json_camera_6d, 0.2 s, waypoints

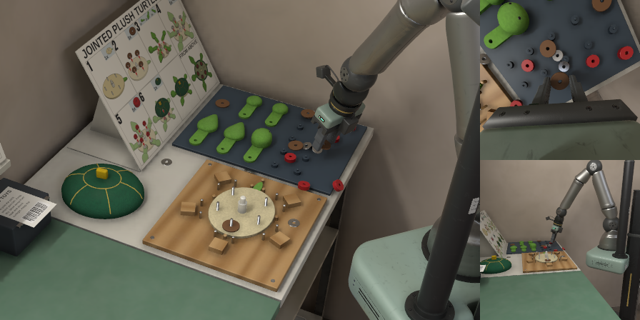R 193 -42 1820, -24 62 75, 77 -35 53, 35. Base. Camera 1104, 6 -79 -61
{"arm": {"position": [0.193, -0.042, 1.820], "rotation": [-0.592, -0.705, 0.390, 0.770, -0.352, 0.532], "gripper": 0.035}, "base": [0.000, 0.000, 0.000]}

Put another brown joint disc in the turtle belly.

{"arm": {"position": [0.142, -0.003, 1.742], "rotation": [-0.751, -0.558, 0.352, 0.635, -0.469, 0.613], "gripper": 0.025}, "base": [0.000, 0.000, -0.001]}
